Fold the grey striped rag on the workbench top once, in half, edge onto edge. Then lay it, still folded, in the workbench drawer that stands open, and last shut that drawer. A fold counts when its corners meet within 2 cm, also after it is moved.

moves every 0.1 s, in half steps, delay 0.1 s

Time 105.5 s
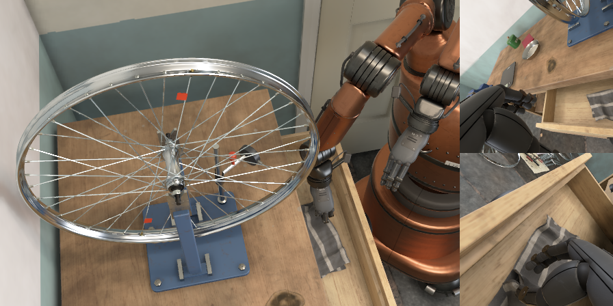C557 R549869443500597525516524404024t513522604i520556605m505561605r492534556e565746463 L580789426500600499557500582081t513510603i518411604m503411605r489410602e637699494

R498522491m500497500e494520499
R500520497
R501520502
R500520500
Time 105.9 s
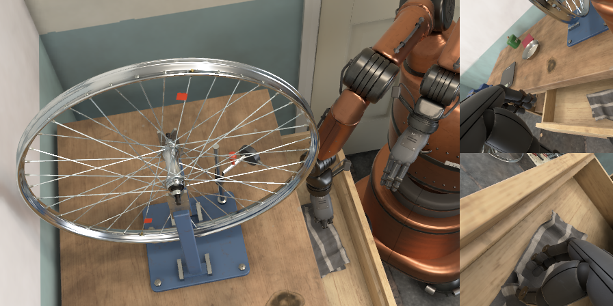C557 R549874442499596528516527405022t513522605i520556605m505557605r492534556e565750462 L580789426500600499557500582081t513510603i518411604m503411605r489410602e637699495

R500516500
hold
hold
hold
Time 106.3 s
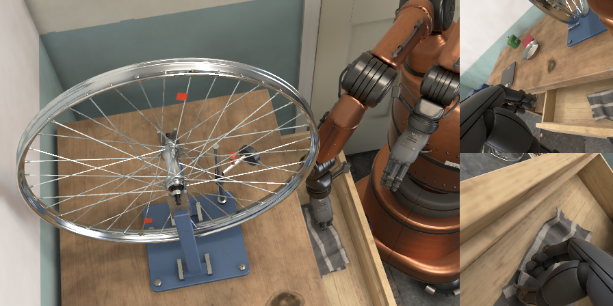C557 R549876442499596528516527405022t513522605i520556605m505557605r492534556e565754461 L580789426500600499557500582081t513510603i518411604m503411605r489410602e637699495

R500500500e487496510
Re459494532
R501500502e441494548
R501500502e439498555
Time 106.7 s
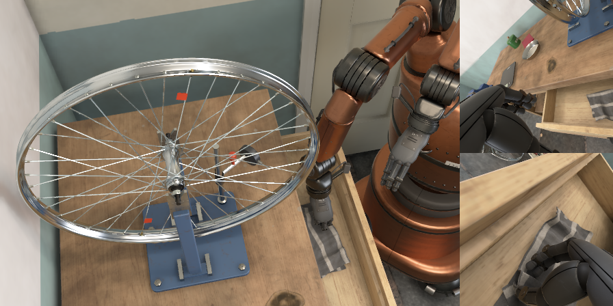C557 R549876442499596527516527405022t513522605i520556605m505557605r492534556e557752467 L580789426500600499557500582081t513510603i518411604m503411605r489410602e637699494

R503500500502498499500e443504557
Re446514557
Re451516558
Re464516545
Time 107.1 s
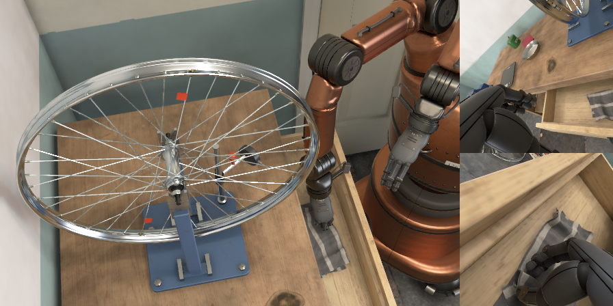C557 R549876441499596528516528405022t513522605i520556605m505557605r492534556e546754480 L580789426500600499557500582081t513510603i518411604m503411605r489410602e637699494

R503500500e482510526
Re486508518
Ri500501500
hold
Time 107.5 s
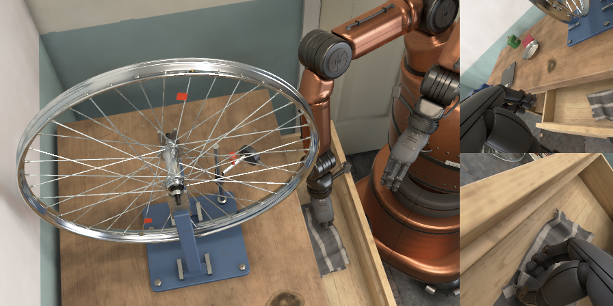C557 R549876441499596528516528405022t513522605i520556605m505557605r492534556e543756483 L580788426500600499557501582081t513510603i518411604m503411605r489410602e637699494

hold
hold
R501502502514500502500t500497500i500504500m500503500e544490446
R499500498524500504500i500505500
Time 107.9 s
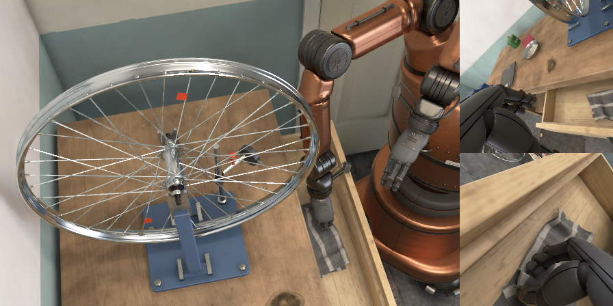C557 R549877441498596529516529406022t513521605i520555605m505556605r492534556e545755481 L580789426500600499557501582081t513510603i518411604m503411605r489410602e637699494

R497496502i500507501m500504501
R499498506508500501500i500507501m500504501
R500504510489500496500
R501508512475500494500
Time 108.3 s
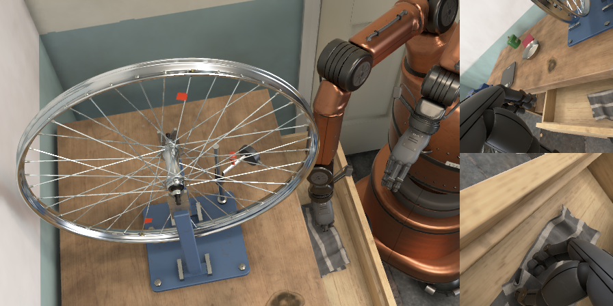C557 R549876442498593536516536408028t512519605i519560605m505560605r492534556e552753472 L581789426500600500558500582081t513510603i518411604m503411605r489410602e637699495

R503508510469500493500
R503508508468500495500i501504501
R502510506468500495500m501502500
R501508504471500495500
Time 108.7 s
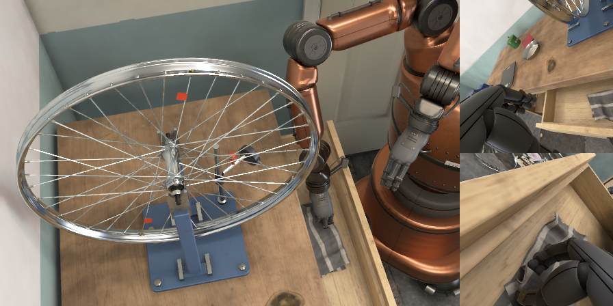C557 R549877443502599511517510402028t513519605i519560605m505559605r492534556e532767506 L580789426500600499557501582081t513510603i518411604m503411605r489410602e637699495

R500506503483500498500
Ri501504501m500502501
hold
R502504499500500500500
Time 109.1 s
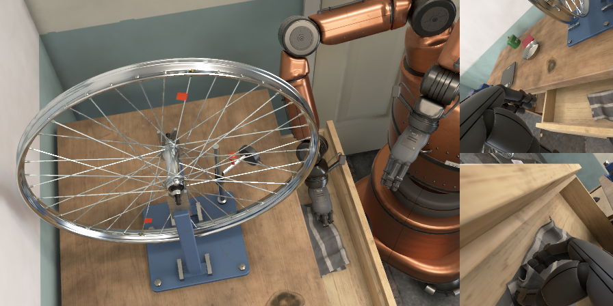C557 R548877443503600503517503401029t513519605i520561605m506561605r492534556e531772514 L580789426500600499557500582081t513510603i518411604m503411605r489410602e637699495

R500504500
Ri500502501
Rt500494500i500508501m500507501
R500504503t500486500i500518500m500517500
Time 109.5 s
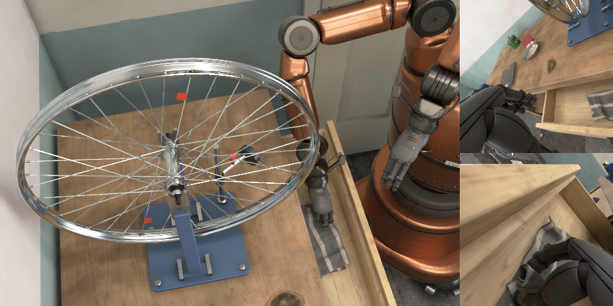C557 R548877443503600503517502401030t513519605i520561606m506561605r492534556e531772514 L580789426500600499557501582081t513510603i518411604m503411605r489410602e637699495

R499504506t500487500i500521499m500518500
R499504506i500519498m499516499
R498504504m499510499
R499502506500500500500i500504498
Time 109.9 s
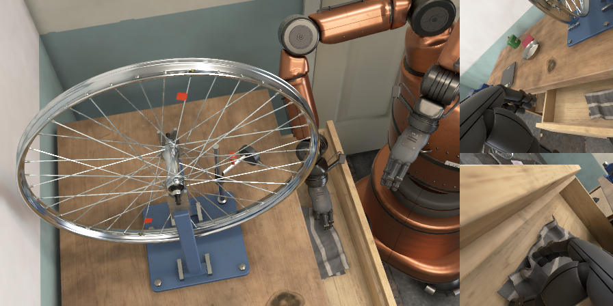C557 R548877444503600503517502401062t512506605i520583605m505579604r492534556e531772515 L580789426500600499557501582081t513510603i518411604m503411605r489410602e637699495

R499502506t500505500i500499501m500499501
R499502506t500510500i500493502m500493501r500500498
R499502506t500499500i500491501m500494501r500500499
R498502507i500494500m500494501r500500501
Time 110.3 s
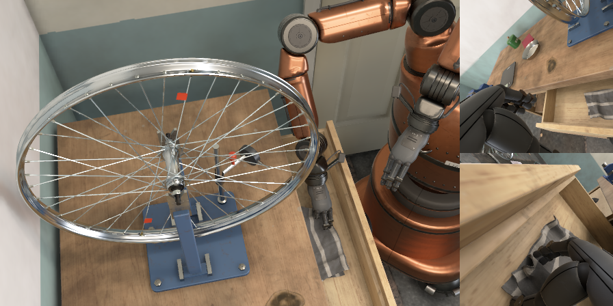C557 R548877445503600502517501401054t512511605i520579606m505578605r492534554e531773517 L580789426500600499557500582081t513510603i518411604m503411605r489410602e637699495

R498502507i500497500r500500501
R498502507t500502500i500501500m500499500
R499502506t501508500i500499501m500498500r500500499
R501502504500500500500t501513499i500496500m500496500r500500497
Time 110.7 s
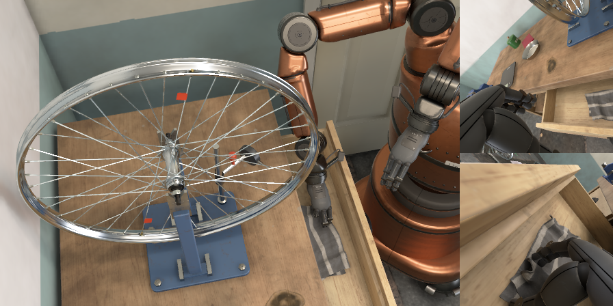C557 R548877446503600502517501401057t512507605i520577605m505576605r492534556e530772517 L580789426500600499557500582081t513510603i518411604m503411605r489410602e637699495

Rt501511499m500495500
Ri500496500m500495500
Ri500496500m500495500r500500498
R500502500t499500500r500500498
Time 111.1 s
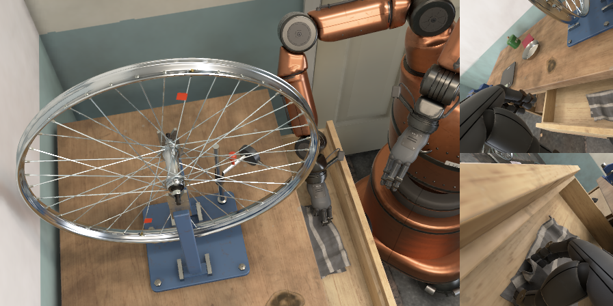C557 R548877446503600502517501401039t513519604i520571606m505570605r492534552e530773518 L580789426500600499557500582081t513510603i518411604m503411605r489410602e637699495

Rt499499500
Rr500501499
Rt500498500r500501500
Rr500500501
R500502503503500500500t500497501m500499500
Rt500493501i500502500m500502500r500500503
R500502503504500502500t500488501i500504500m500505501r500500503
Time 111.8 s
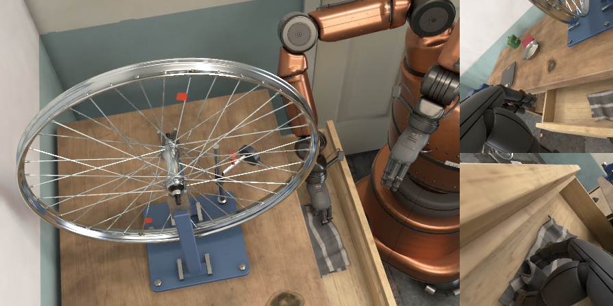C557 R548877446503600502517502401043t513515605i520571606m505570605r492534552e530772518 L580789426500600499557500582081t513510603i518411604m503411605r489410602e637699495

Rt500488500i500504500m500506500r500500503
R500500500506500501500i500504500m500506501
Ri500504499m500506500
R500502500
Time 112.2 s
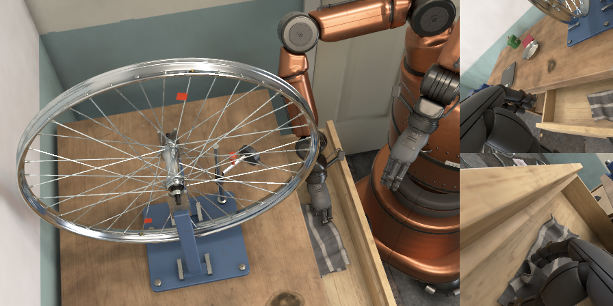C557 R548877446503600505517504402058t513504605i520575605m505574605r492534555e531770515 L580789426500600499557500582081t513510603i518411604m503411605r489410602e637699495

R500502503503500500500
Ri500501500
R500500500503500500500
hold
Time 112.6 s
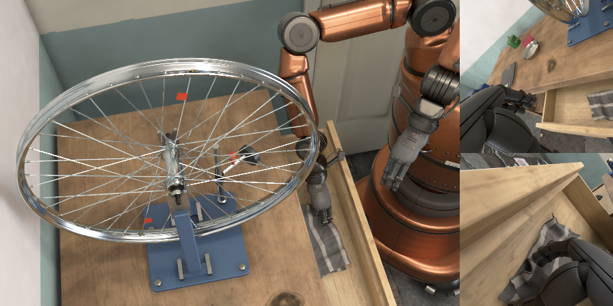C557 R548877447503600506517505402061t513503605i520577605m505576605r492534555e531770515 L580789426500600499557500582081t513510603i518411604m503411605r489410602e637699495

R500502500503500500500i500499501m500502501
hold
Ri500498500
R500502500t500501500i500499500m500501501
R500502497507502499500t500512500i500489500m500488500
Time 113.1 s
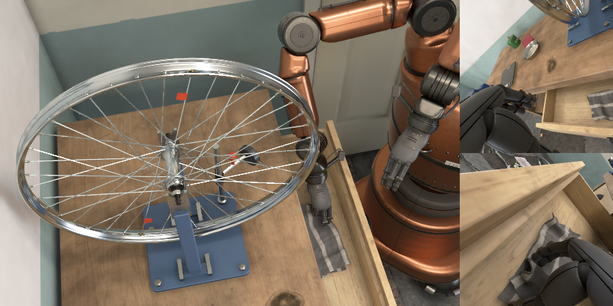C557 R548877447503600507517506402061t513503605i520576606m505576605r492534555e531769514 L580789426500600499557501582081t513510603i518411604m503411605r489410602e637699495

R501500494514504499500i500488500
R501500494519506498500t500511500i500489500m500488500
R501500494517508499500t500500499i499500500m500499500
R501500494514510499500t500504500i500498500m500498500
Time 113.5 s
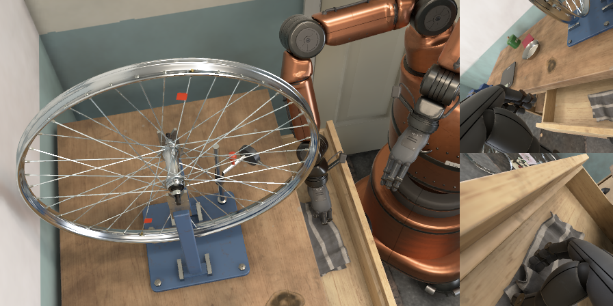C557 R548876446504599514515514402039t513513605i520566605m505566605r492534555e533764505 L580789426500600499557500582081t513510603i518411604m503411605r489410602e637699495

R501500494510510500500t500503500i500496500m500496500
R501502492504510499500
R502502493502510499500t500501500i500499500m500500501
R502502496502508499500t500505499i500497500m500498500
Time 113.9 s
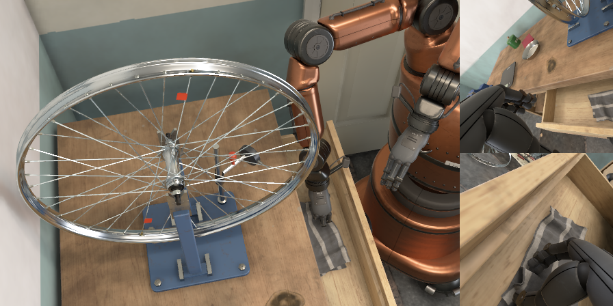C557 R549876444507598521507520402031t513517605i520560605m505561605r492534555e535761498 L580789426500600499557500582081t513510603i518411604m503411605r489410602e637699495

R502502496501506502500t501510498i499496499m500496499r500500497
R502504493498504501500t501512498i499495499m500495499
R501504494494502499500i499496499
R502504499489500499500t500503500i500498500r500500498
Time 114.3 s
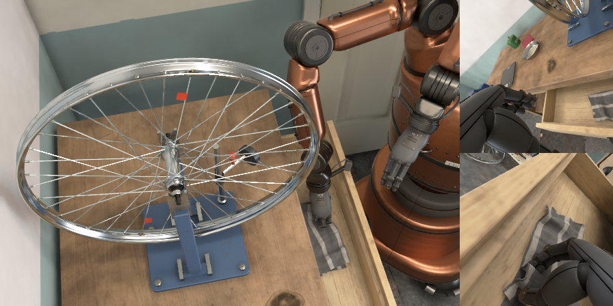C557 R549877443507598520503520402020t513524603i519556604m505557604r492534553e535762498 L580789426500600499557500582081t513510603i518411604m503411605r489410602e637699495

R504504502482500499500t499499501r500500498
R502504503479500499500t499497501m500501501r500500498
R501504504479500499500m500501501r500501499
R501502502484500499500i501501501
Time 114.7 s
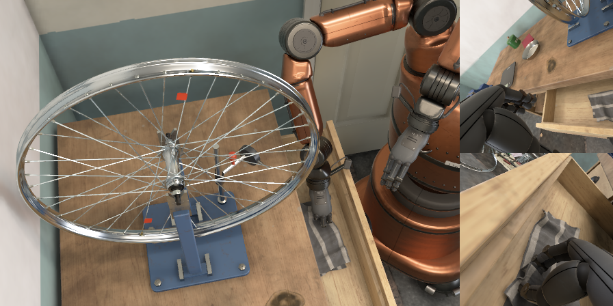C557 R549877443508599507503507400015t513526604i519554604m505555604r492534550e531774515 L580789426500600499557501582081t513510603i518411604m503411605r489410602e637699495

Rt500498500r500500501
Rm500501501r500500502
hold
Rr500500502
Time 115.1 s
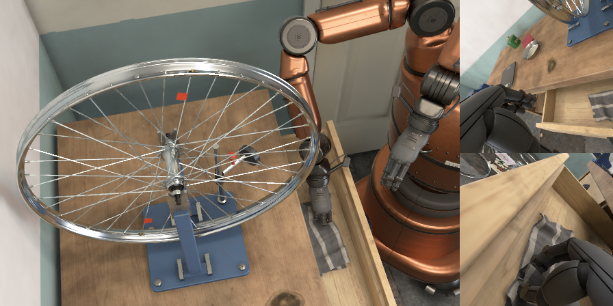C557 R549878443508600502503502400016t513525604i520553605m505555604r492534551e531776518 L580789426500600499557500582081t513510603i518411604m503411605r489410602e637699495

R500502503500498500500t500496501i500505501m500504501
R500502503500496500500t500486502i500515502m500514502r500499502
R499502506500496500500t500476501i500525501m500524501r500499502
R499502506500496500500t500476500i500525500m500524501r500499502
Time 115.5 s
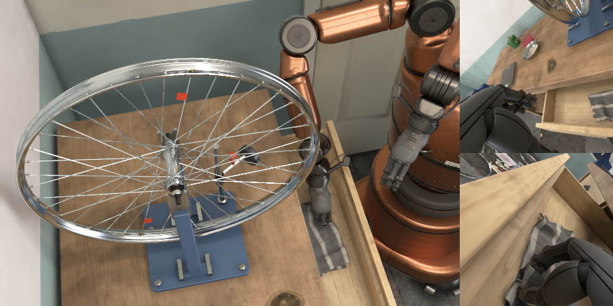C557 R549877443508600502504501400023t513521604i520556605m505557604r492534553e531775518 L580789426500600499557501582081t513510603i518411604m503411605r489410602e637699495

R501504507501496502500t500480498i500522498m500521499
R499504506501496502500t500491499i500515497m500516499r500500501
R498504507500496500500t500497500i500508498m500512499
R498504507500496500500i500499500
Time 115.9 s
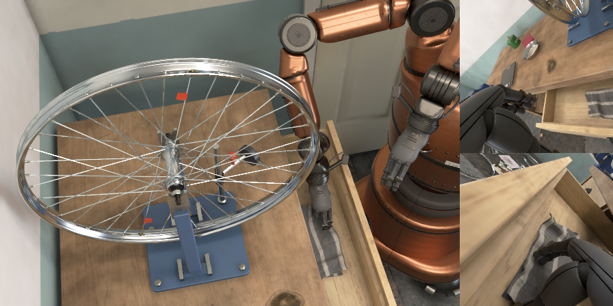C557 R549877445507600502507501400074t513496604i520584605m505582604r492533555e531775519 L580789426500600499557500582081t513510603i518411604m503411605r489410602e637699495

R499502506501496502500t500501500i500495501
R499502506501496502500m500501501
R499502506500494500500i500497501m500499501
R498502507i500498501m500497501
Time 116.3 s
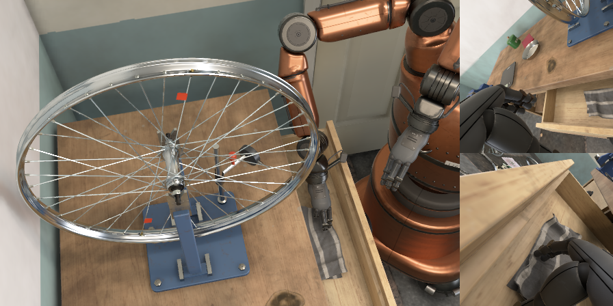C557 R549878446507600501510501400076t513497604i520583605m505589604r492534555e530774519 L580789426500600499557500582081t513510603i518411604m503411605r489410602e637699495

R498502507501496502500i500498501m500495501
R498502507501496502500m500493501
R498502507503496500500m500492501
R498502507503496500500i500498500m500493501
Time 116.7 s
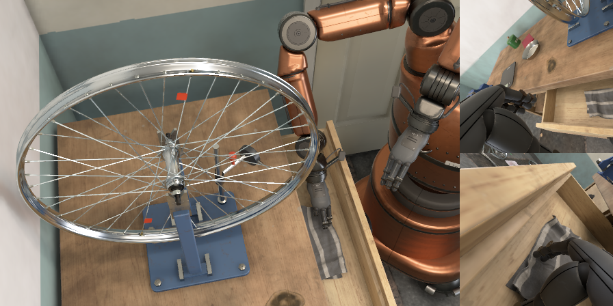C557 R548877447506600501513500401075t513497604i520582605m505587604r492534555e530774520 L580789426500600499557500582081t513510603i518411604m503411605r489410602e637699495

R499502508501496502500m500493501
R499502508500494500500m500494501 L500500500
R496502508m500494501
R496504508503496500500i500501500
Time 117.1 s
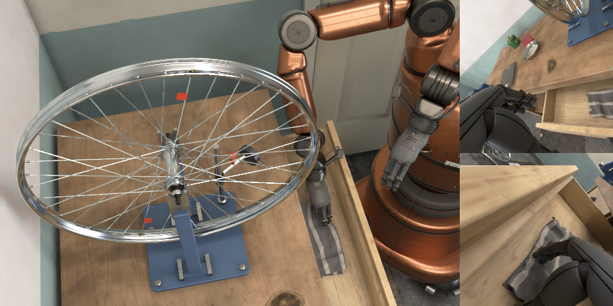C557 R548877448506600501517500401071t513497604i520580605m505582605r492534555e530773520 L580789426500600499557501582081t513510603i518411604m503411605r489410602e637699495

R498504507503496500500
R498504507501496502500
R498504507i500501500m500497501
R499502506503498500500i500501500
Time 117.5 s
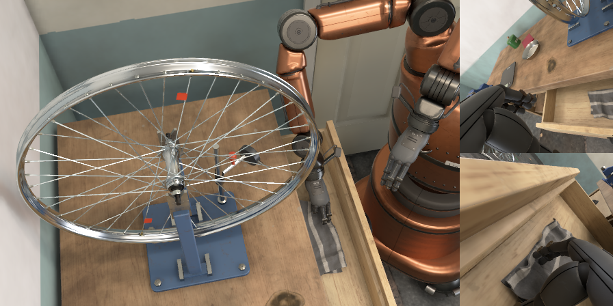C557 R547877449505600501520500402071t513497604i520581605m505581605r492534555e530772520 L580789426500600499557500582081t513510603i518411604m503411605r489410602e637699495

hold
R500504503
hold
hold
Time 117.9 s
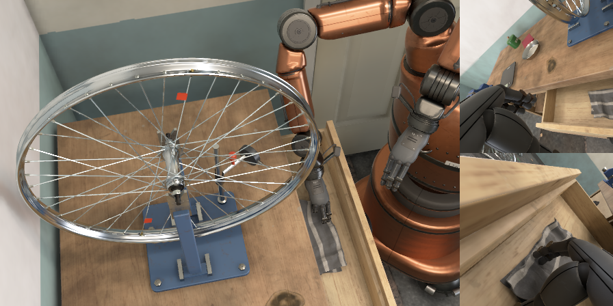C557 R547877449505600501520500402072t513497604i520582605m506581606r492534555e530771520 L580789426500600499557501582081t513510603i518411604m503411605r489410602e637699495

R498480501
R500456497
R507452469m500501500
R514464443m500503499
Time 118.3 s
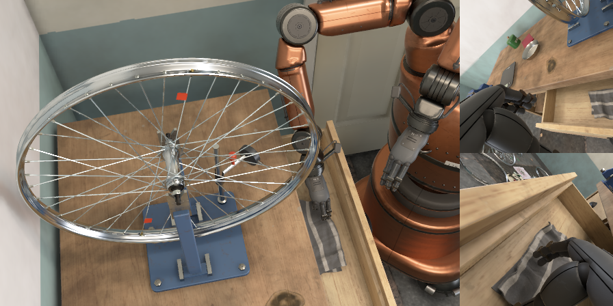C557 R547871449505600502520501402071t513497604i520582605m505578606r492534555e530767519 L580789426500600499557500582081t513510603i518411604m503411605r489410602e637699495

R516478427
R517490421500498500500
R520494418
R519494420
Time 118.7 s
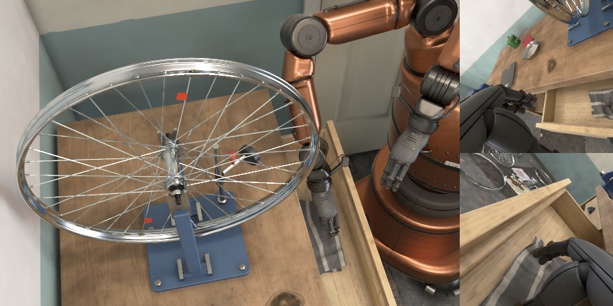C557 R552867430506600502521501402072t513497604i520582605m505581605r492534555e534762500 L580789426500600499557500582081t513510603i518411604m503411605r489410602e637699495

R514496433498500501500
R510498451
R506498475
hold
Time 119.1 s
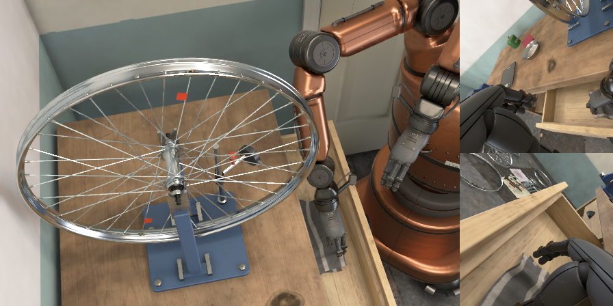C557 R554867419505600501522500402072t513497604i520582605m505581605r492534555e538762491 L580789426500600499557500582081t513510603i518411604m503411605r489410602e637699495

hold
hold
hold
R504504495498494501500t500507500i500495500m500494500
R505510491498488501500t500513500i500489500m500488500
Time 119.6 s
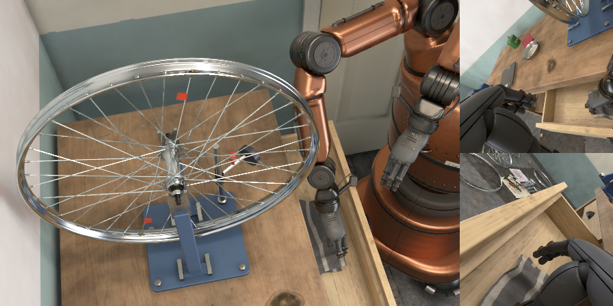C557 R554867419505600501522500402072t513497604i520582605m505581605r492534555e539762490 L580789426500600499557500582081t513510603i518411604m503411605r489410602e637699495

R507512489497486500500t500513500i500489500m500488500
R507510489497486500500t500511500i500489500m500489500
R507510489498486501500t500505500i500496500m500495500e511508481
R507510489498486501500t500503500i500495500m500497500e511508479
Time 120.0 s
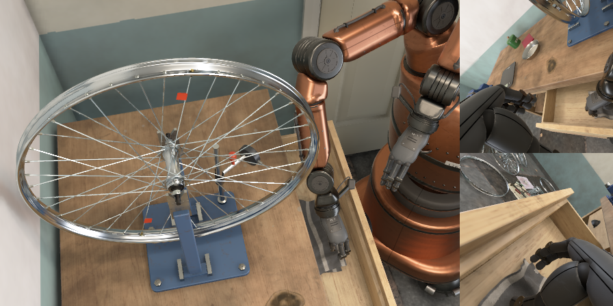C557 R556869416505600500532498405045t513511604i520569606m505568605r492534555e541764486 L580789426500600499557500582081t513510603i518411604m503411605r489410602e637699495

R507512489496486501500t500503500i500499500m500498500e511510481
R507512489496488501500t500501500i500498500m500499500e511510484
R505514494498492501500t500504500i500498500m500497500e507516489
R502516496500496500500t499500500i500499500m499500500
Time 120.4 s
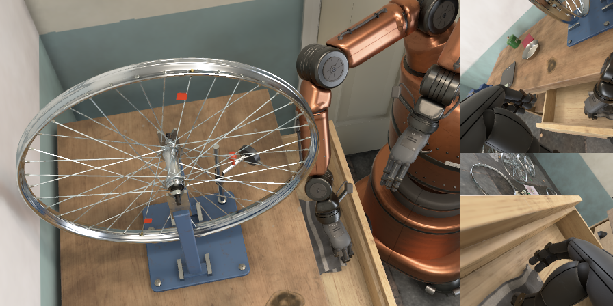C557 R557872414504600498540497409040t513513604i520567606m505566605r492534555e543766483 L580789426500600499557500582081t513510603i518411604m503411605r489410602e637700495

R500518497500498500500m500501500
R503520500t500499500m500501500
R500518500t500499500
R501516502
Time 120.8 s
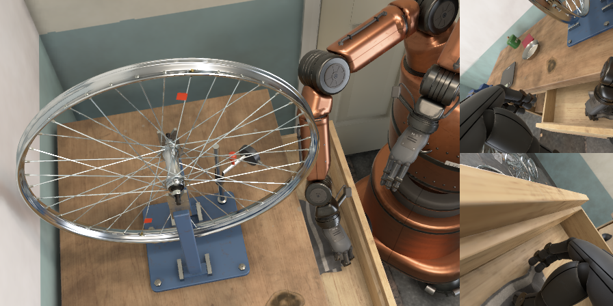C557 R558876413504600498543497410039t512514604i520565606m505566605r492534555e544771482 L580789426500600499557500582081t513510603i518411604m503411605r489410602e637699495

R500510500
hold
hold
R501506502507500502500
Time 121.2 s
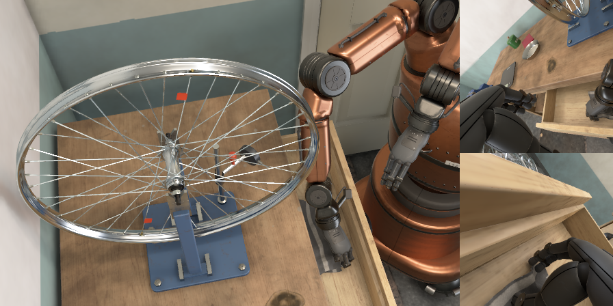C557 R558877413504600498542497410040t513513604i520565606m505566605r492534555e544772482 L580789426500600499557501582081t513510603i518411604m503411605r489410602e637699495

R500506500511500504500
R500506500507500502500
hold
R498504504503500500500
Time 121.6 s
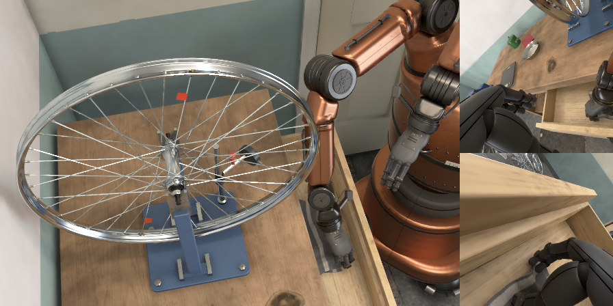C557 R558877413502600503543502410039t512513604i520565606m505565604r492534555e547769478 L580789426500600499557500582081t513510603i518411604m503411605r489410602e637699495

hold
Rm500501502
Rt500494500i500506499m500508501
R498504501500506500500t500493500i500507499m500510501
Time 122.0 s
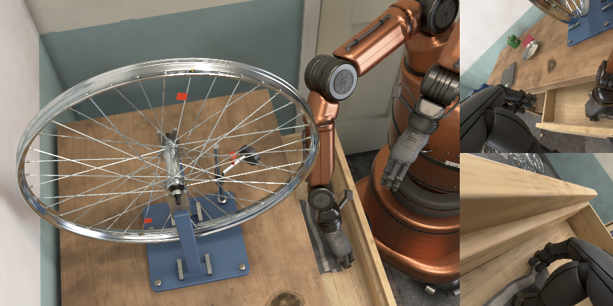C557 R558877413502600504543502410040t512513604i520566606m505565604r492534555e547769477 L580789426500600499557501582081t513510603i518411604m503411605r489410602e637699495

R499506498502510499500i500506500m500512501
R499506496502512499500m500511501
R501506494501512502500
R499506496501512502500m500508501
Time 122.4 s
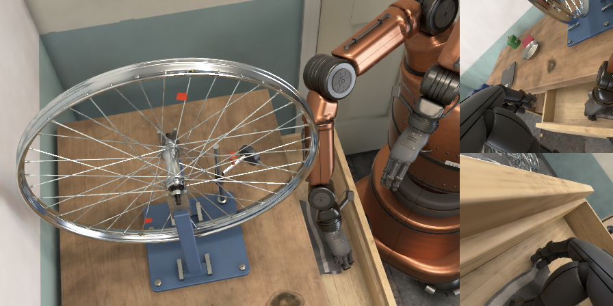C557 R557877412503600503536502407053t512506604i520573605m506572604r492534555e546770479 L580789426500600499557501582081t513510603i518411604m503411605r489410602e637699495

R498506497502510499500m500507502
R499506498502508499500m499506502
R499506498501508502500
R500506500m499504502
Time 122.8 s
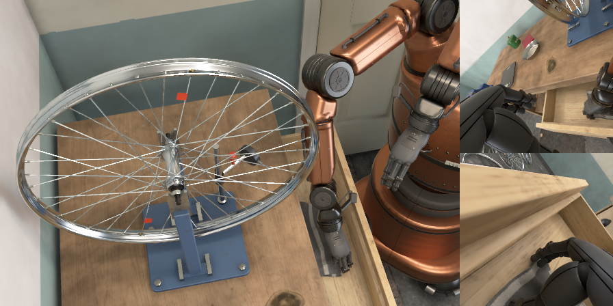C557 R557877412503600502531501405055t512506604i520573605m506575605r492534555e545770480 L580789426500600499557501582081t513510603i518411604m503411605r489410602e637699495

R500506500503502500500
Rm499502501
hold
Rm499502501
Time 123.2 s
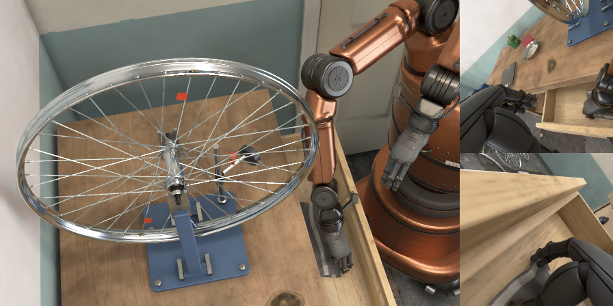C557 R557877411503600502529501404055t512506604i520572605m506575605r492534555e545771480 L580789426500600499557501582081t513510603i518411604m503411605r489410602e637699495

hold
Rm499501501
R500508503499500498500
R500508503496500498500
Rm499501501
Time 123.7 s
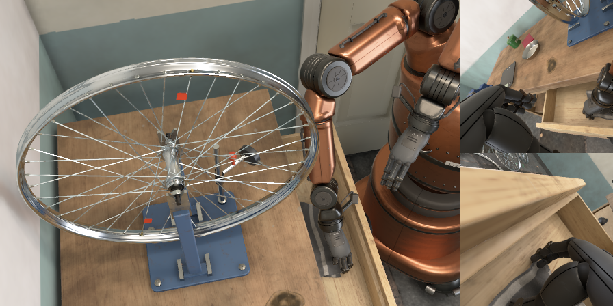C557 R557877411504600500529499404054t512506604i520572605m505574606r492534555e545771481 L580789426500600499557501582081t513510603i518411604m503411605r489410602e637699495

R500506503500502500500
hold
Rm499500500
R500506500t501494500i500506500m499506500
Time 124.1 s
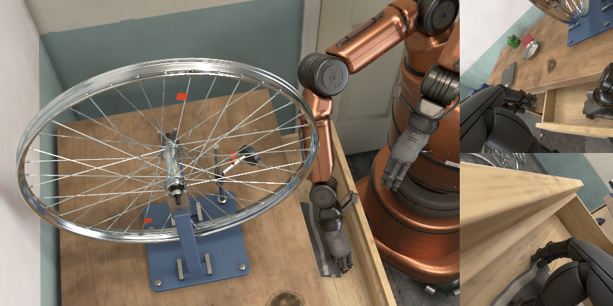C557 R557877411504600499529498404055t512506604i520572605m505574606r492534555e543773483 L580789426500600499557501582081t513510603i518411604m503411605r489410602e637699495

R499506498503502500500t501491500i500507500m500508500
R499506498503506500500t501491500m500509500
R500506497500508500500t500492500m500508500
R500506497500508500500m500508500
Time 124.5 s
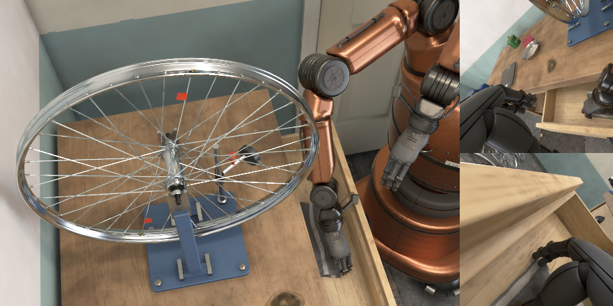C557 R557877410504600499525498403067t513499605i520579605m505578605r492534555e543773483 L580789426500600499557501582081t513510603i518411604m503411605r489410602e637699495

R500506497503506500500
R500506497503506500500m500503500
R498506497500506500500t501505500i500498500m500498500r500500499
R499506498t501510501i500495500m500495500r500500498
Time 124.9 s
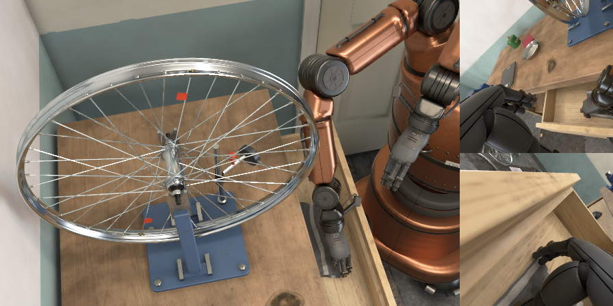C557 R557877409504600499521498402070t512497605i520579605m506580605r492534555e543774483 L580789426500600499557501582081t513510603i518411604m503411605r489410602e637699495

Rt501513501i500495501m500494500r500500497
Ri500495500
Rt500508500i500498500r500500498
Rt500504500m500499500r500500498
